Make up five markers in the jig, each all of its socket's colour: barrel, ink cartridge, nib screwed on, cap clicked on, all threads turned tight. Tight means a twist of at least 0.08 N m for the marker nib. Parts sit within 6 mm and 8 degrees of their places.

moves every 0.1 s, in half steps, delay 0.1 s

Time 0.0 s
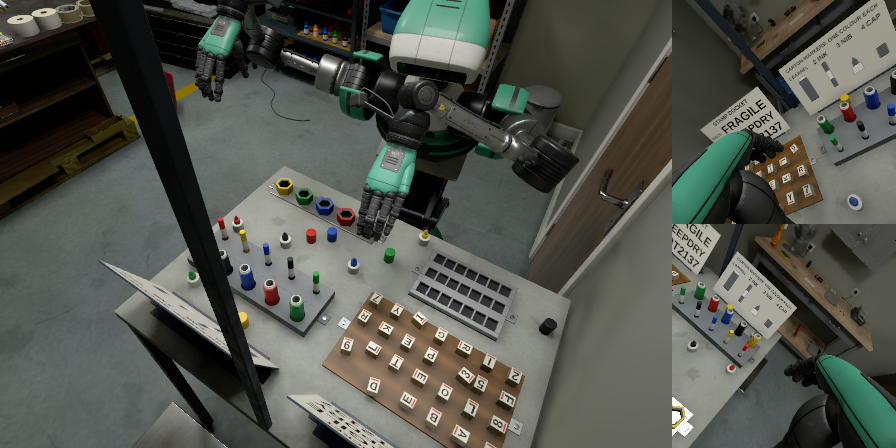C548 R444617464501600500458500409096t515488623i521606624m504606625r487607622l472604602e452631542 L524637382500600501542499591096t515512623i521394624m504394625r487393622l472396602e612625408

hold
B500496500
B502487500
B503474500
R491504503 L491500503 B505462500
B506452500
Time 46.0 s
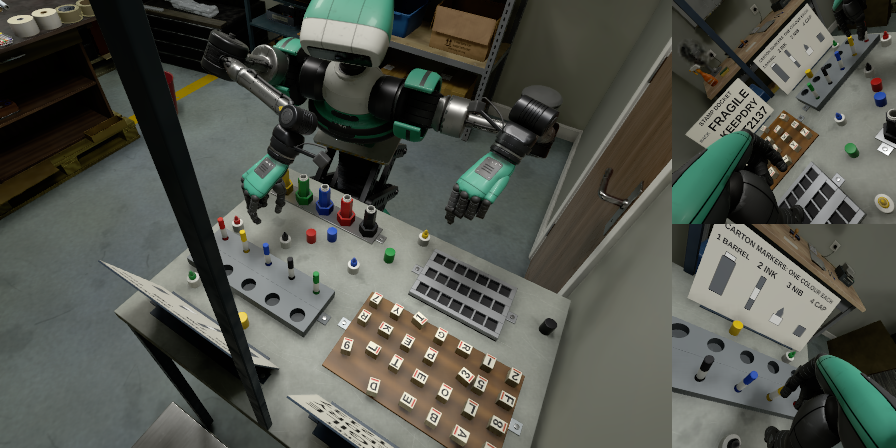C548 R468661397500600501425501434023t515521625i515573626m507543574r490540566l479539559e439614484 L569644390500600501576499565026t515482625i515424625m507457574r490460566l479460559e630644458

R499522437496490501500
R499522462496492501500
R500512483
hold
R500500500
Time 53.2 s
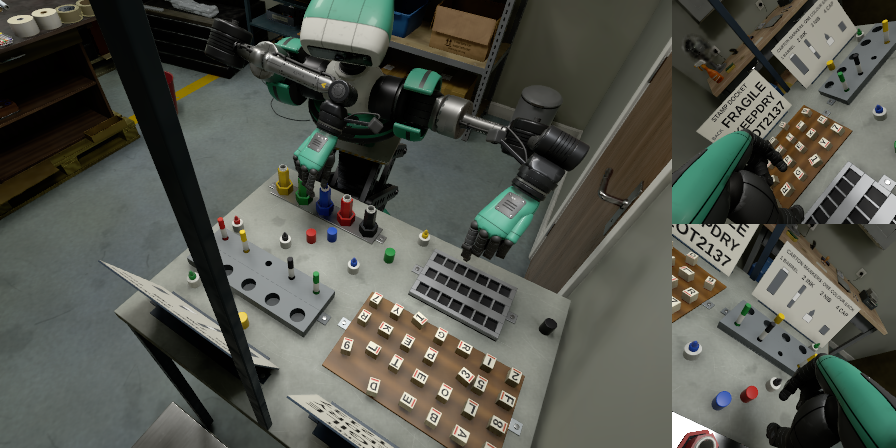C548 R493659418499600502443501418017t515525624i515569626m506544569r490540563l478540556e439607489 L573644366500600501576499565026t515482625i515424625m507457574r490460566l479460559e620638446

R470498400497480499500m500500502r500500502
R471504402497480499500m500500502r500500502l501500501
R470508400498480501500m500500502l501500501
R471510402498478501500m500500502
R473516408497478499500m500500502r500500501l500499501e526536472
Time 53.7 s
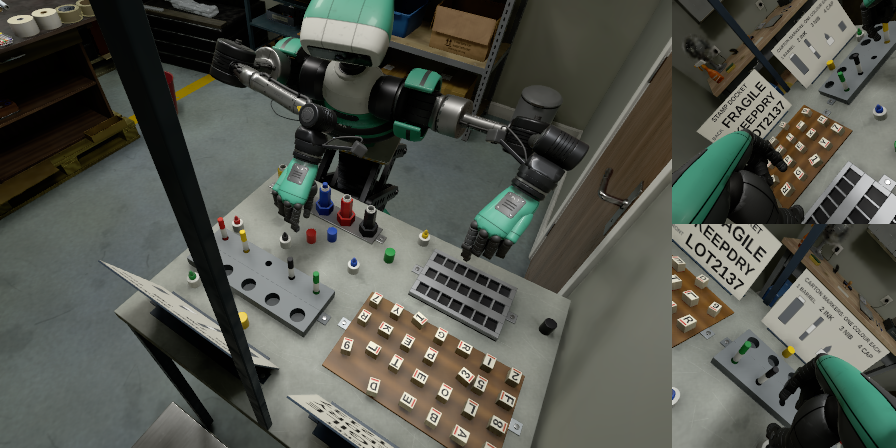C548 R486659392500600502459501409017t515524624i515569626m506544572r490541565l479540558e443617481 L573644366500600501576499565026t515482625i515424625m507457574r490460566l479460559e620637446

R477520419497480499500m500500502
R483522442497482499500
R492522467497484499500
R497514486
hold
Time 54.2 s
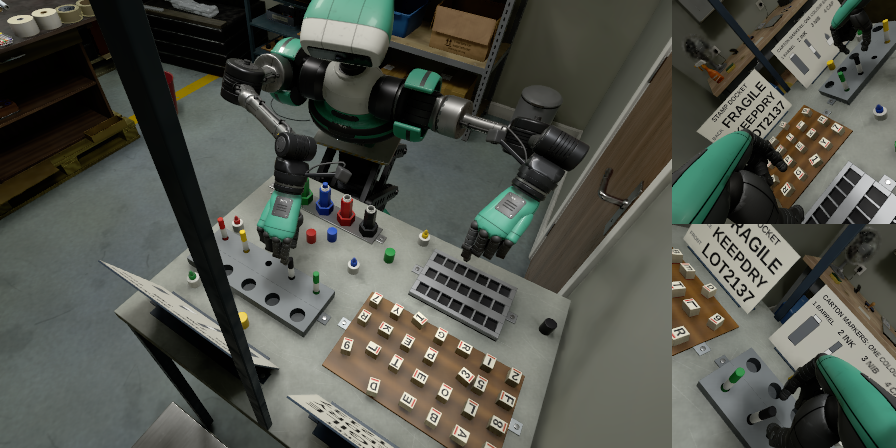C548 R482664378501600501473501404017t515524624i515569626m506544574r490540566l478539559e447624476 L572644366500600501576499565026t515482625i515424625m507457574r490460566l479460559e620637446

hold
hold
R500506500t500503500i500496500
R500514500t500505500i500494500
R498518501i500494500
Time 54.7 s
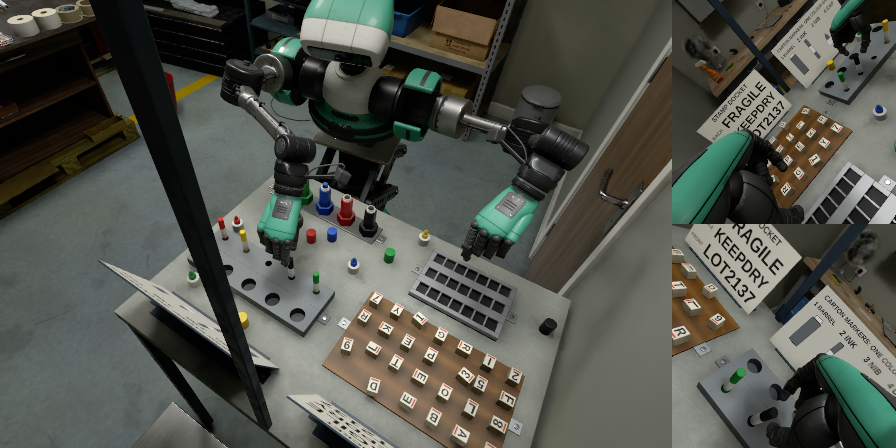C548 R482666378501600500473501404013t515527624i515566626m506544574r490540566l478539559e446625476 L573644366500600501576499565026t515482625i515424625m507457574r490460566l479460559e620637446

R498518501t500504500i500493500
R500514500t500504500i500493500
R500508500t500504500i501493500
R500504500t500504500i501493499
Rt500501500i501496499
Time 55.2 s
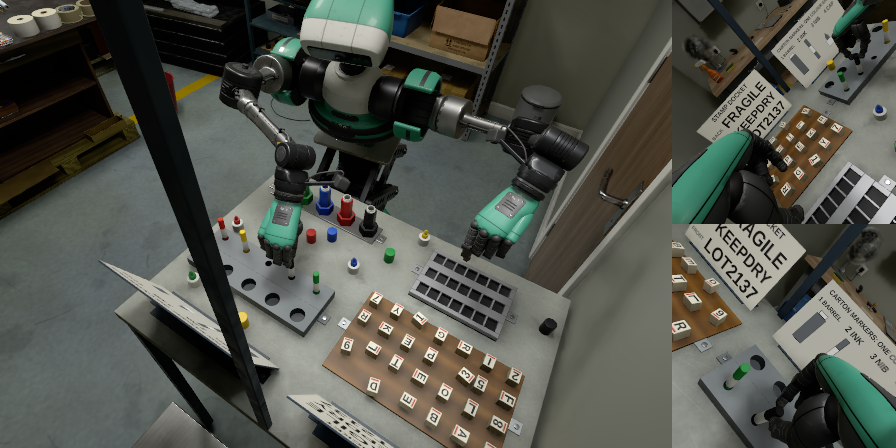C548 R482669378501600500473500404004t515532625i516557626m506544574r490540566l478539559e446626476 L573644366500600501576499565026t515482625i515424625m507457574r490460566l479460559e620637446

Rt501505499i501494498r500500499
R501498502t501510497i501491497m500500497r500500497l501500498
R501488502t501513496i502489496
R500476500t501512496m500500497r500500497l501501497
R501456502t501512497i502488496m500500497r500500497e506500498
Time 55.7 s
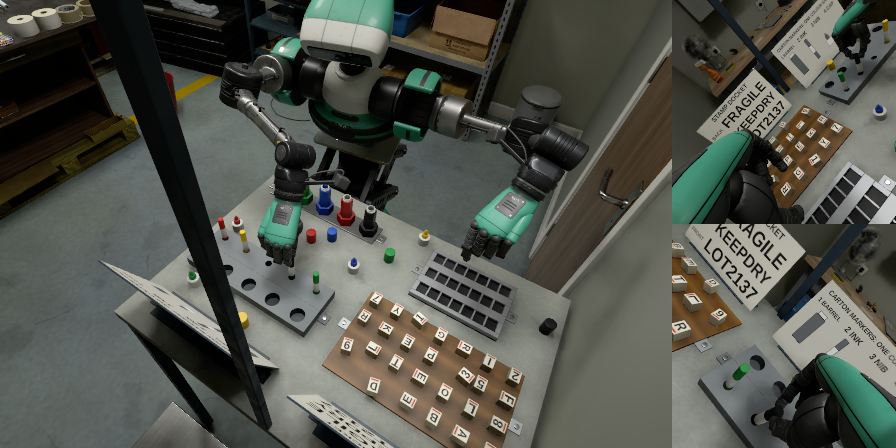C548 R482666378501600500473501404002t515533624i517556626m506544571r490540563l479540556e446625476 L573644366500600501576499565026t515482625i515424625m507457574r490460566l479460559e620637446

R506440504m500500497r500500497l500500498e510496498
R519434519m500500497r500500497l500500498
R540436534
R556444550t502512496m500500497r500501497l500501498
R568454558501500502500
